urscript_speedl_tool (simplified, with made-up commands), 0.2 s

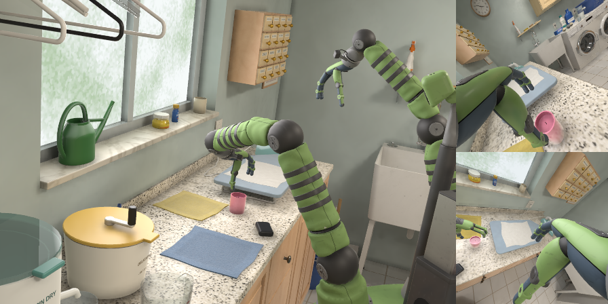R 411 307 1886, 0 100 0, -41 0 91, 118, tips 15 -28 141, 23 110 144, 6 110 144. L 127 654 1898, 20 94 28, -55 34 -76, 100, tips 15 17 143, 23 -98 144, 6 -98 144. Camera 792, 3 28 96, 99 -11 0

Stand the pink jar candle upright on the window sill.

right: speedl(in_tool([0.000, 0.000, 0.000, 0.00, 0.00, 0.00]), a=5)
right: rq_move(0)
right: set_thumb([0.000, 0.000, 0.000])
right: set_index([0.000, 0.000, 0.000])
right: set_middle([0.000, 0.000, 0.000])
left: speedl(in_tool([0.001, 0.006, 0.009, 0.00, 0.00, 0.00]), a=5)
left: rq_move(39)
left: set_thumb([0.000, 0.000, 0.000])
left: set_index([0.000, 0.000, 0.000])
left: set_middle([0.000, 0.000, 0.000])
